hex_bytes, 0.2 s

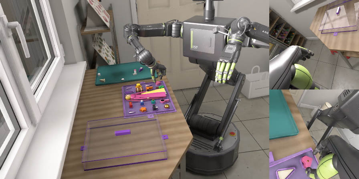R 72 714 1371, 0 100 1, 73 0 68, 23, tips 15 20 124, 15 74 125, 7 43 73, -10 40 63, -21 39 58. L 348 522 985, 0 100 0, 65 -1 76, 96, tips 15 12 123, 21 -106 124, 4 -106 125, -13 -107 122, -28 -104 102. Base. Camera 762, -5 49 87, 99 11 0

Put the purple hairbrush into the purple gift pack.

8037FD67E800800800C288008008008008008008007FC8138007FE812800800800800800800800800800000800800800800800800800800800800800800800800800800800800
